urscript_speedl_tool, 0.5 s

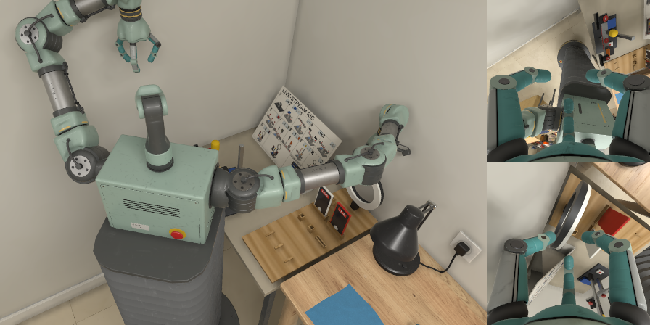R 543 1049 991, -1 100 0, -87 -1 -50, 47, tips 0 -32 147, 27 16 146, -27 16 147. L -284 689 1039, 0 100 -1, 83 1 56, 59, tips 0 38 139, 32 -19 139, -32 -19 139. Base. Camera 1340, 4 73 68, 100 -6 0

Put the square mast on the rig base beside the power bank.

speedl(in_tool([0.000, 0.000, 0.009, 0.00, 0.01, 0.00]), a=5) # right
rq_move(171) # right
set_thumb([0.000, 0.000, 0.000]) # right
set_index([0.000, 0.000, 0.000]) # right
set_middle([0.000, 0.000, 0.000]) # right
speedl(in_tool([0.000, -0.001, 0.000, 0.00, 0.00, 0.00]), a=5) # left
rq_move(149) # left
set_thumb([0.000, 0.000, 0.000]) # left
set_index([0.000, 0.000, 0.000]) # left
set_middle([0.000, 0.000, 0.000]) # left
set_base([0.000, 0.000, 0.000])
